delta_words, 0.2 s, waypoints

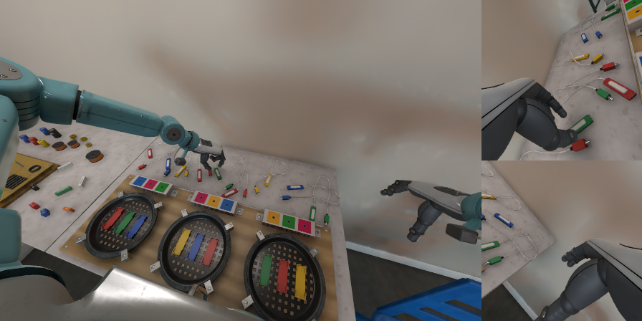R 400 389 175, 0 100 0, 10 0 99, 96, tips 15 -12 123, 21 106 124, 4 106 125. L -101 478 401, -1 100 0, -91 -1 -41, 14, tips 15 -26 124, 15 -67 125, 6 -43 75. Base. Head 16 48. Camera 522, 0 74 67, 100 0 0

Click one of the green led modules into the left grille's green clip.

R right 0t500500500i500500500m500500500 L right 5 down 18 away 4 cw 1t500500500i500500500m500499500 B500500500 E499500
